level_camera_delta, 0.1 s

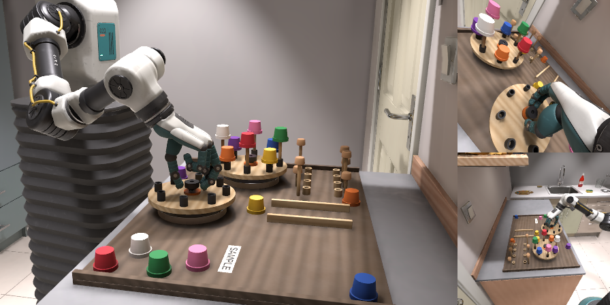R -69 281 821, -1 100 0, 99 1 11, 31, tips 14 24 124, 24 70 125, 6 70 125, -9 40 66, -21 39 59. Base. Camera 350, 0 26 96, 100 0 0

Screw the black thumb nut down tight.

R500499499500457500495t501504500i500496500m500495500r500500500l500500500 B500500500
